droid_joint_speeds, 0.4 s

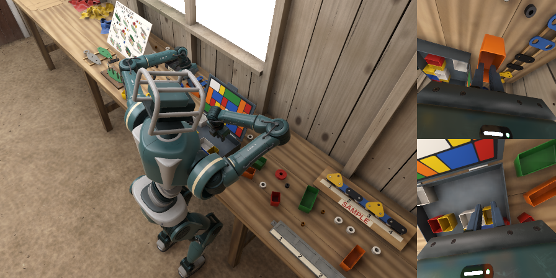R joints 108 13 -101 123 -93 79 -69, 328 7 120, 25 1 -97, -1 -100 -2, 20. L joints 106 70 -109 84 -58 79 -77, 473 375 130, 4 -45 -89, 100 7 1, 13. Torso joints 379. Base. Camera -382 -655 1274, 44 46 -77, 73 -68 1

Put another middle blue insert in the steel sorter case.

[0.07, 0.78, 0.01, -0.19, 0.29, 0.04, -0.89, 0.85, 0.02, 0.10, 0.03, 0.49, -0.02, 0.39, -0.72, 0.85, 0.007, 0.000, 0.000, 0.000]
